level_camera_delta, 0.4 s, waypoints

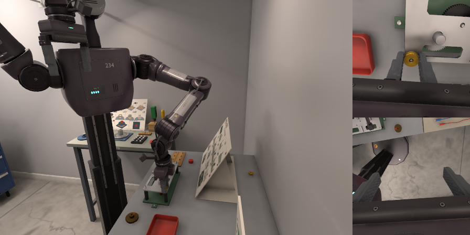R -299 16 561, 0 100 0, -30 0 -96, 110. L -77 539 703, 0 100 0, 26 0 97, 25. Base. Camera 622, -2 30 95, 100 5 0

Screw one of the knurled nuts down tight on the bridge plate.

R500500500 L499501500500602500494 B500500500
